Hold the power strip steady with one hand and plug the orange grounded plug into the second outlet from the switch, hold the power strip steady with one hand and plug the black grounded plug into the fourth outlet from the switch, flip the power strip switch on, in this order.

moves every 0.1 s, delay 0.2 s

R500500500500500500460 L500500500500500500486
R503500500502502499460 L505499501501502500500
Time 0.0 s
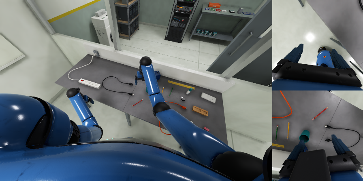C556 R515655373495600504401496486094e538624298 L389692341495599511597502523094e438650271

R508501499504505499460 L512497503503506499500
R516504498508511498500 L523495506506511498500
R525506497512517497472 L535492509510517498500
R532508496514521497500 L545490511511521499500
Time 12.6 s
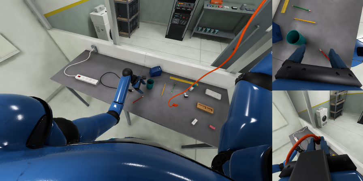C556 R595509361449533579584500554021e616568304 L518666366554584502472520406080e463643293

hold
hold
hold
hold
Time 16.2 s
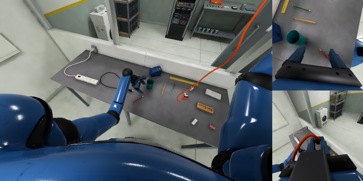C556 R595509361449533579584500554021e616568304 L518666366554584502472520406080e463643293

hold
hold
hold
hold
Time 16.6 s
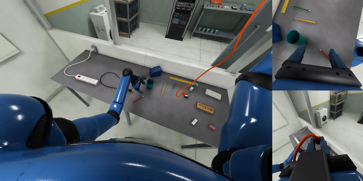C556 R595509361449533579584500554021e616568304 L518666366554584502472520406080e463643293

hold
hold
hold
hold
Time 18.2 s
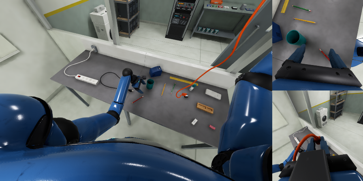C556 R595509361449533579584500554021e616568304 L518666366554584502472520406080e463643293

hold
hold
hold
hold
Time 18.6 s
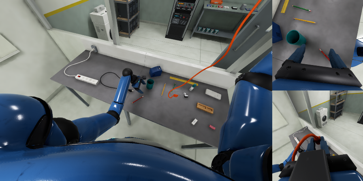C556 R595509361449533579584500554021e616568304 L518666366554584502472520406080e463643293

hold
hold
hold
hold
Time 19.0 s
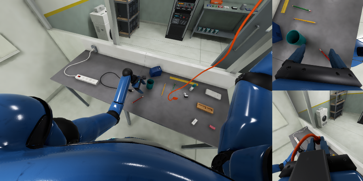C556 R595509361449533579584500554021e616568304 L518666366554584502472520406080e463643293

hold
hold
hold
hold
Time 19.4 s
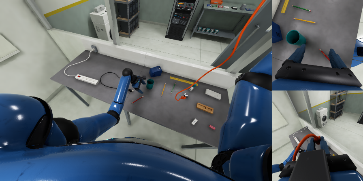C556 R595509361449533579584500554021e616568304 L518666366554584502472520406080e463643293

hold
hold
hold
hold
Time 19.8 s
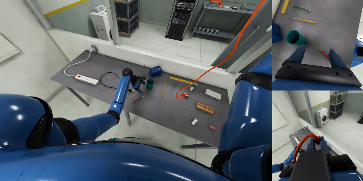C556 R595509361449533579584500554021e616568304 L518666366554584502472520406080e463643293

hold
hold
hold
hold
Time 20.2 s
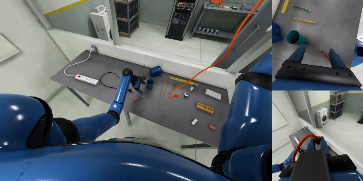C556 R595509361449533579584500554021e616568304 L518666366554584502472520406080e463643293

hold
hold
hold
hold
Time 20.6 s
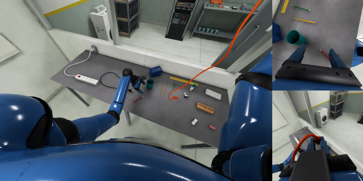C556 R595509361449533579584500554021e616568304 L518666366554584502472520406080e463643293

hold
hold
hold
hold
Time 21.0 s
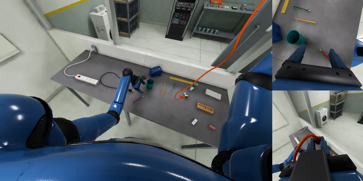C556 R595509361449533579584500554021e616568304 L518666366554584502472520406080e463643293

hold
hold
hold
hold
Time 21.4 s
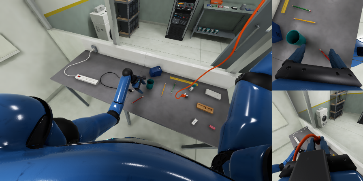C556 R595509361449533579584500554021e616568304 L518666366554584502472520406080e463643293

hold
hold
hold
hold
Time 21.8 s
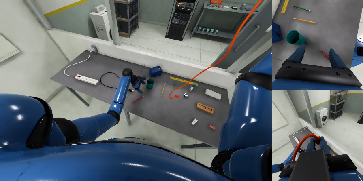C556 R595509361449533579584500554021e616568304 L518666366554584502472520406080e463643293

hold
hold
hold
hold
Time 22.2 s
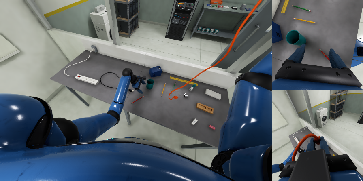C556 R595509361449533579584500554021e616568304 L518666366554584502472520406080e463643293

hold
hold
hold
hold
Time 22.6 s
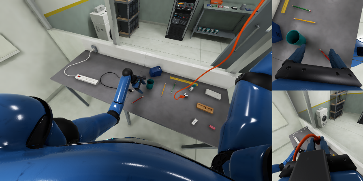C556 R595509361449533579584500554021e616568304 L518666366554584502472520406080e463643293

hold
hold
hold
hold
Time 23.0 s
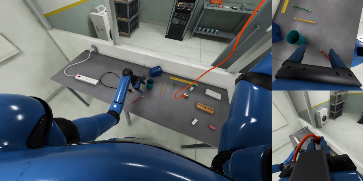C556 R595509361449533579584500554021e616568304 L518666366554584502472520406080e463643293

hold
hold
hold
hold
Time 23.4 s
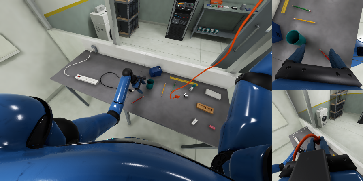C556 R595509361449533579584500554021e616568304 L518666366554584502472520406080e463643293

hold
hold
hold
hold
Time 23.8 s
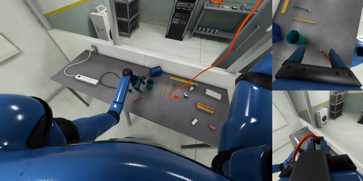C556 R595509361449533579584500554021e616568304 L518666366554584502472520406080e463643293

hold
hold
hold
hold
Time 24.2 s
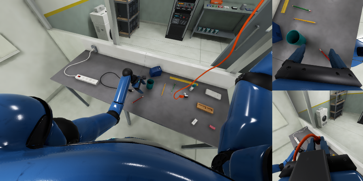C556 R595509361449533579584500554021e616568304 L518666366554584502472520406080e463643293

hold
hold
hold
hold
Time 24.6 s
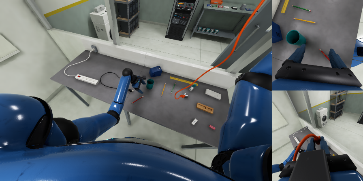C556 R595509361449533579584500554021e616568304 L518666366554584502472520406080e463643293

hold
hold
hold
hold
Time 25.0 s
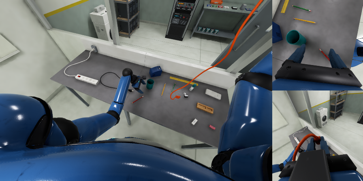C556 R595509361449533579584500554021e616568304 L518666366554584502472520406080e463643293

hold
hold
hold
hold
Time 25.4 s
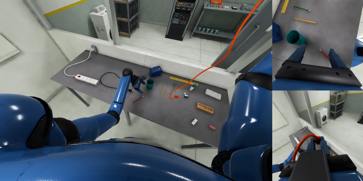C556 R595509361449533579584500554021e616568304 L518666366554584502472520406080e463643293

hold
hold
hold
B500501500
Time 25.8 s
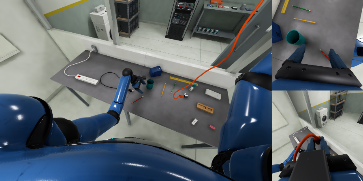C556 R595509361449533579584500554021e616568304 L518666366554584502472520406080e463643293

B501504500
B501510499
B502515499
B502521499
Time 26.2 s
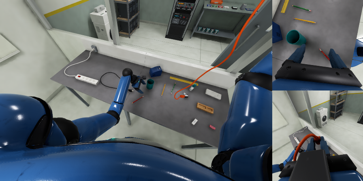C556 R595509361449533579584500554021e615568304 L518666366554584502472520406080e462643293

R495499501500500500500 B503526499
B504531499
B505535499
B505540498
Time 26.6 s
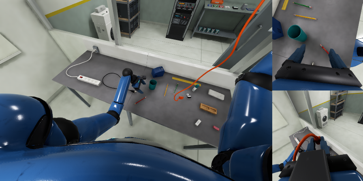C556 R595509361449533579584500554021e615569304 L518666366554584502472520406080e462643293

B506545497
B506549497
B506552498
B507556498
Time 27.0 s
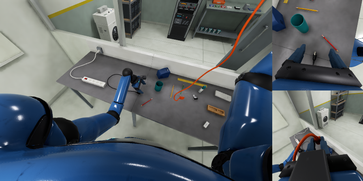C556 R595509361448533579584500554021e615569304 L518666366554584502472520406080e462643293

B508560497
B508563496
B508565497
B509567497
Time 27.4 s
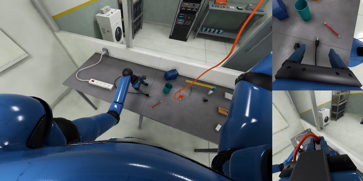C556 R595509361449533579584500554021e615569304 L518666366554584502472520406080e463643293

B509569497
B509570496
B509571496
B509572497
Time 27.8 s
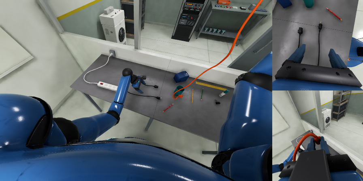C556 R595509361449533579584500554021e616569304 L518666366554584502472520406080e463643293

B509573497
B509573496
B509572496
B509570497
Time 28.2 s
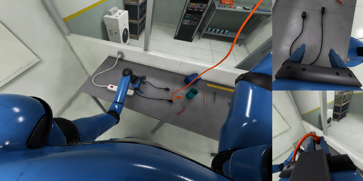C556 R595509361449533579584500554021e616569304 L518666366554584502472520406080e463643293

B509569497
B509568496
B508565496
R500499499 B508562497
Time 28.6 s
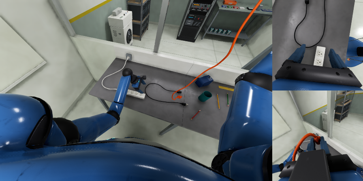C556 R595509361449533579584500554021e616569304 L518666366554584502472520406080e463643293

B507560498
B507557497
B507553497
B506549498
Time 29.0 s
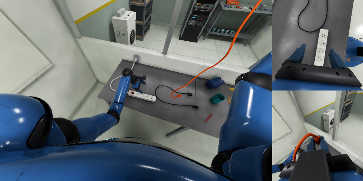C556 R595509361449533579584500554021e616569304 L518666366554584502472520406080e463643293

B505545498
B505540498
B505536498
B504531499
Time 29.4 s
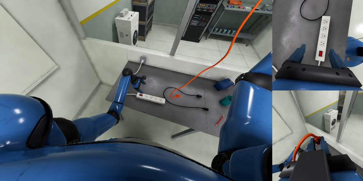C557 R595509361449533579584500554021e616569304 L519666366554584502472520406080e464643293

B503526499
B503521499
B502515499
B501510499
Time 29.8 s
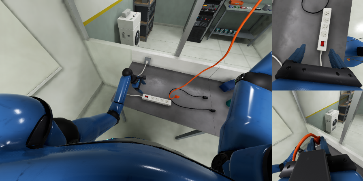C557 R595509361449533579584500554021e617569304 L519666366554584502472520406080e464643293

hold
hold
hold
hold
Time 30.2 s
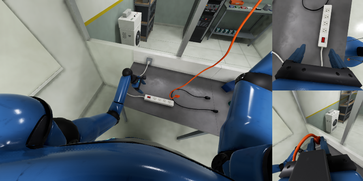C557 R595509361449533579584500554021e616569304 L519666366554584502472520406080e464643293

hold
hold
hold
hold
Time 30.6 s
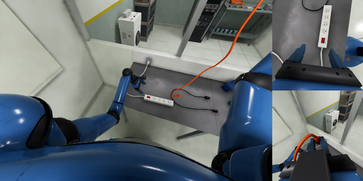C556 R595509361449533579584500554021e615569304 L518666366554584502472520406080e463643293

hold
hold
hold
hold
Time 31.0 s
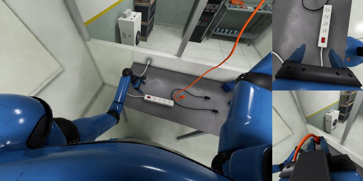C556 R595509361449533579584500554021e616569304 L518666366554584502472520406080e463643293

hold
hold
hold
hold
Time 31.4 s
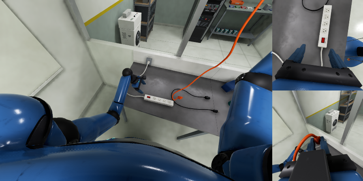C556 R595509361449533579584500554021e616569304 L518666366554584502472520406080e463643293

hold
hold
hold
hold
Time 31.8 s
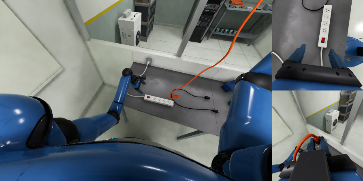C556 R595509361449533579584500554021e616569304 L518666366554584502472520406080e463643293

hold
hold
hold
R499504506500502500500 L502507498498500501500
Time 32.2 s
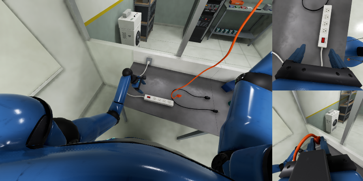C556 R595509361449533579584500554021e616569304 L518666366554584502472520406080e463643293

R498509515499505499500 L505516496497500502500
R496516527499508498500 L508527495495499503500
R494521538498510498500 L510535493492499504500
R493526544497512498500 L510539492491500505500
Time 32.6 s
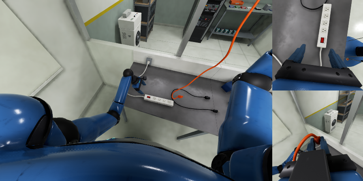C556 R595511364452533581586500552021e614570306 L519669365553585500472517406080e463643293

R493528546497513499500 L510539493492500504500
R494528546496514499500 L507536495495499503500
R494528545495514499500 L504532496497499502500
R494528544495513499500 L502525497
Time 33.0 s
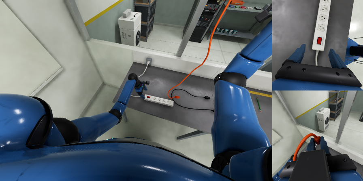C557 R592522383466538586593499537021e601577313 L524686362547588489472503404080e467641294

R493530543495513499500 L500518499500500501460
R493534541493513499500 L499509500500500501460
R493538537492513500500 L500502500500500500460
R494542530493512500500
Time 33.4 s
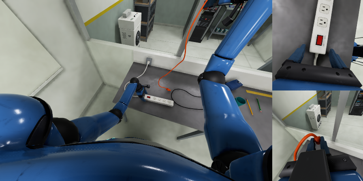C556 R590535403484545588598500518021e587581319 L525698361545588487473500404080e468641295

R494547524493512500500
R495551515493511500500 L500499499500500500460
R495553506493510500500 L500499499500500500460
R496554498494508501500 L500499500500500500490
